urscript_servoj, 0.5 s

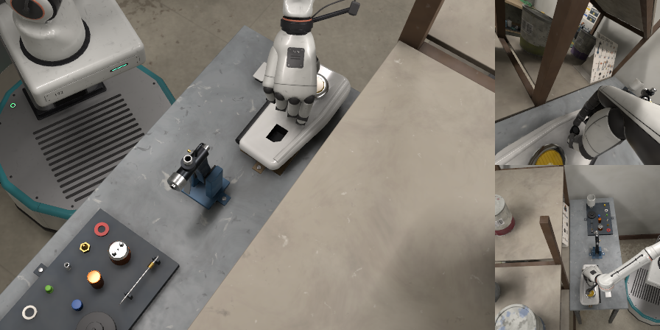R joints -49 25 92 -65 75 88, 572 384 76, 8 6 -99, 79 -61 3, 8, tips 22 46 176, 22 87 178, 9 63 89, -14 60 80, -31 59 73. Torso joints 386. Camera 1078 -128 1198, -36 27 -89, 51 86 5
servoj([-0.8596, 0.4368, 1.5997, -1.1283, 1.3007, 1.5426])
rq_move(241)
set_thumb([0.022, 0.046, 0.176])
set_index([0.022, 0.087, 0.178])
set_middle([0.009, 0.063, 0.089])
set_ring([-0.014, 0.060, 0.080])
set_little([-0.031, 0.059, 0.073])
set_torso([0.386])

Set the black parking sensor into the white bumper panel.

servoj([-0.8598, 0.4371, 1.6002, -1.1293, 1.3000, 1.5441])
rq_move(229)
set_thumb([0.022, 0.042, 0.176])
set_index([0.022, 0.090, 0.179])
set_ring([-0.014, 0.060, 0.079])
set_little([-0.030, 0.059, 0.073])
